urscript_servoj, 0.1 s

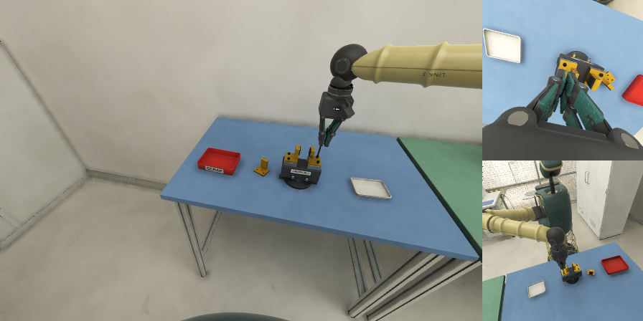R joints 130 44 59 105 116 83 59, 711 -212 201, 1 0 -100, 14 99 0, 4. Torso joints 539. Base. Camera 135 8 549, 78 8 -63, 10 -99 0
servoj([2.2688, 0.7759, 1.0325, 1.8289, 2.0267, 1.4409, 1.0265])
rq_move(246)
set_torso([0.539])
set_base([0.000, 0.000, 0.0000])

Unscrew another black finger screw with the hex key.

servoj([2.2268, 0.8000, 1.0855, 1.8276, 1.9978, 1.4776, 0.5785])
rq_move(255)
set_base([0.000, 0.000, -0.0003])
